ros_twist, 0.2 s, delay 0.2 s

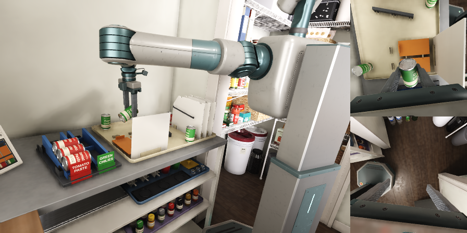R 278 -497 143, 0 0 -100, 0 -100 0, 128. L 431 558 175, 5 -9 -99, -92 -38 -2, 53. Base. Camera -527 752 467, 87 -40 -29, -39 -92 10

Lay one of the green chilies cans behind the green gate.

right_twist: {linear: {x: 0.000, y: 0.000, z: 0.000}, angular: {x: 0.00, y: 0.00, z: 0.00}}
right_gripper: {position: 0.128}
left_twist: {linear: {x: -0.189, y: 0.156, z: -0.015}, angular: {x: 0.44, y: 0.15, z: 0.03}}
left_gripper: {position: 0.043}
cmd_vel: {linear: {x: 0.000, y: 0.000}, angular: {z: 0.00}}
